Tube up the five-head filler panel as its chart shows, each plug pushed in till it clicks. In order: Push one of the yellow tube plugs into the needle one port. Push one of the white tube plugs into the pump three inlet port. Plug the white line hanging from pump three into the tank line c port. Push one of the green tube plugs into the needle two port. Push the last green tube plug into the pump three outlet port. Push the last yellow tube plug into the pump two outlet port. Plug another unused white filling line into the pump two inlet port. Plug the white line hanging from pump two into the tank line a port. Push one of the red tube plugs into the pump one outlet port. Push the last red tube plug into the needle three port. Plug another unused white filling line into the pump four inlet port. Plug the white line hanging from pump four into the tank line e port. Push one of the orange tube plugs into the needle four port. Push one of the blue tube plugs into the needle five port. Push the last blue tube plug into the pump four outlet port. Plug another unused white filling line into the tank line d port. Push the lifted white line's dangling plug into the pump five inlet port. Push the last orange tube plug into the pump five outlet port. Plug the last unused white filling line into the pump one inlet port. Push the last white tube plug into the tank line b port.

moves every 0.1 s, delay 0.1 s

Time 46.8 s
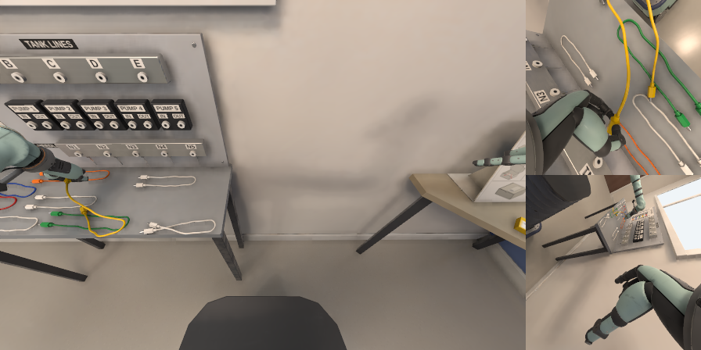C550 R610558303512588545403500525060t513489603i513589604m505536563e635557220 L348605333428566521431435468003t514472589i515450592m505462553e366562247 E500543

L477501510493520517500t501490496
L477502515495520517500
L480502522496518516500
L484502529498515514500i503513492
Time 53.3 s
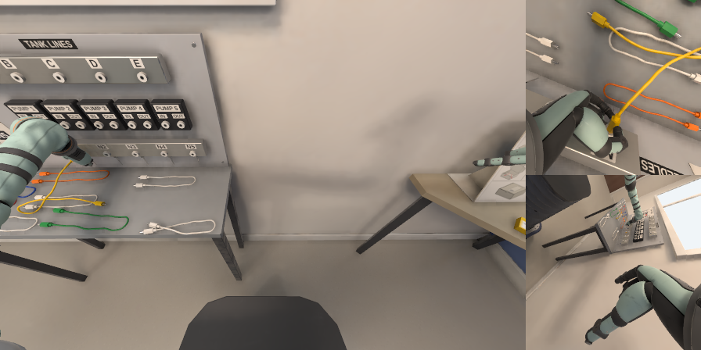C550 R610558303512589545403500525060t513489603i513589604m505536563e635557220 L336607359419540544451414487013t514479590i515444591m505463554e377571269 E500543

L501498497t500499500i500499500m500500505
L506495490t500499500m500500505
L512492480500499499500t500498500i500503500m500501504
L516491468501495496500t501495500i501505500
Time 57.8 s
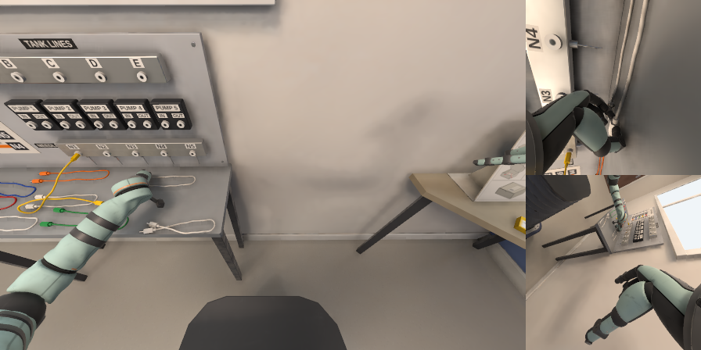C550 R609558303512589545403500525060t513489603i513589604m505536563e634557221 L387630347440579513503519402005t512474590i515449592m505464562e385602250 E500543

Lt503489494i502513493m500500497
Lt503490495
Lt503489495i502513493m500500497
Lt503489496
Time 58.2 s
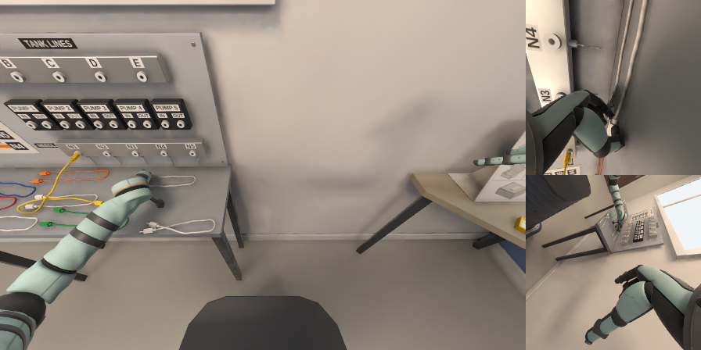C550 R609558303512589545403500525060t513489603i513589604m505536563e634557220 L387631347440579513503519402003t513473589i515450591m505464559e385602249 E500543

Li501512493m500500497
hold
hold
L499501499500501500500t504489495m500500498
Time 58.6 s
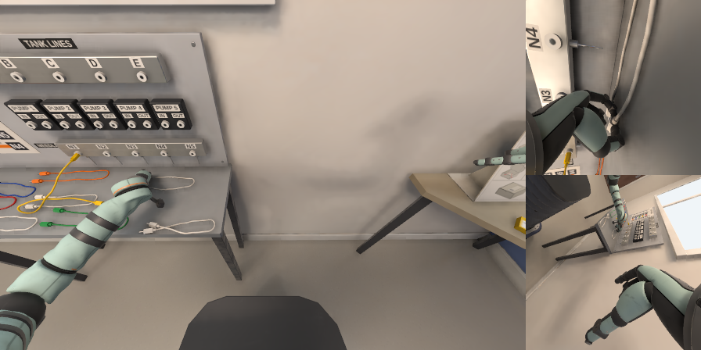C550 R609557303512589545403500525060t513489603i513589604m505536563e634557220 L387631347440579513503519402002t512472589i520452591m505464556e385602249 E500543

L499499499
L499490498
L499477497t505489496i498511494m500499498e494493502
L499463495t504493498i497508496e492488503
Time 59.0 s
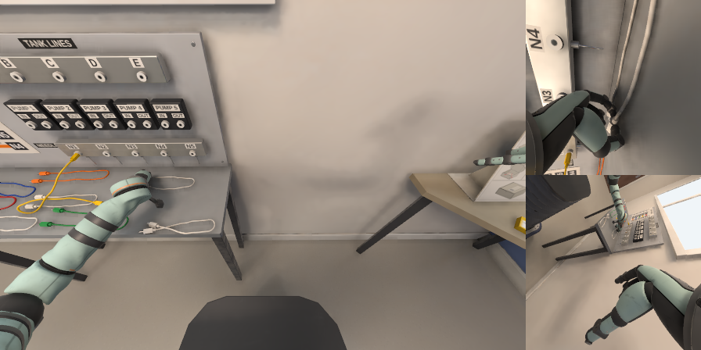C550 R610557303512589545403500525060t513489603i513589604m505536563e635557220 L387628346441579514503519402002t513472589i520452591m505464554e384600249 E500543

L499451494t504497499i497505497e492487505
L499443493499501500500t503495498i500507496m500499499e492485508
L500440492498501500500t502493497e492483512
L500439493498502500500t501491496i501509495e493480515
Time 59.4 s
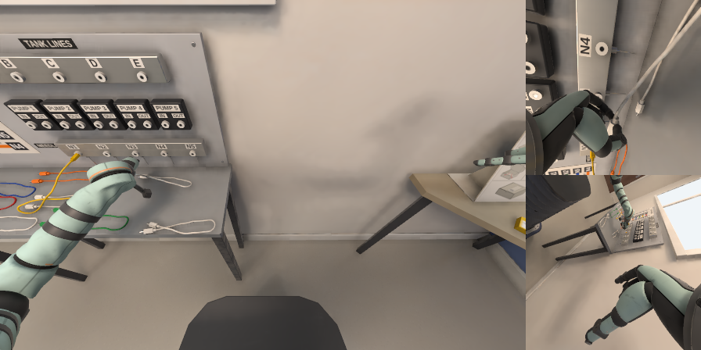C550 R609557303512589545403500525060t513489603i513589604m505536563e634557220 L387607344441579514501518402004t516473590i515451592m505462553e380594252 E500543

L499439493497502499500t501490496i502510495e494479518
L499438492497502499500t501489495i502511493e495476521
L500438492497502500500t501488495
L500437492497502500500t502487495i500513492
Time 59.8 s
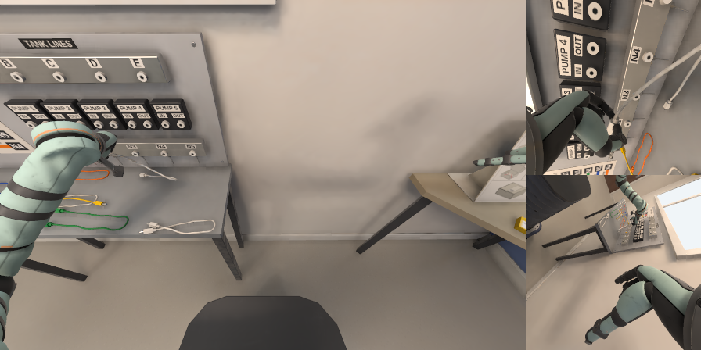C550 R610557303512589545403500525060t513489603i513589604m505536563e635557220 L387580341442580513498515401003t515472589i520452592m505462552e377583260 E500543

L499437492497502500500
L499437492497503500500
L499437492497503500500t504490495i500512493
L500438492498503499500t503493498i500508496
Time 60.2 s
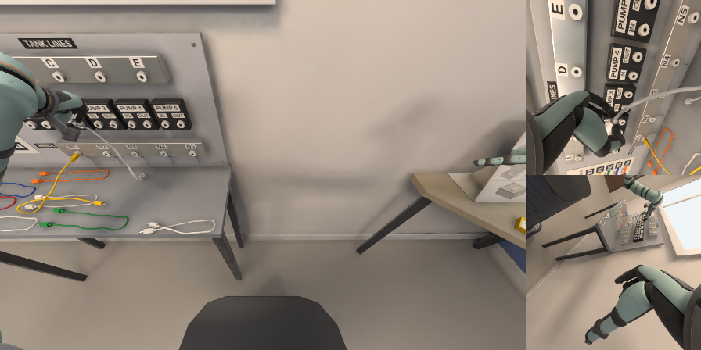C550 R609557303512589545403500525060t513489603i513589604m505536563e635557220 L387553338442581512494510401003t514472590i516451592m505462552e375564267 E500543

L501439492498503499500t503495498i501506497
L503439493497503500500t502494498i501506497
Re500500502 L507439494497503500500t501492497i501508496e506444503
L514440495498503500500t501491496i501509495e512443503
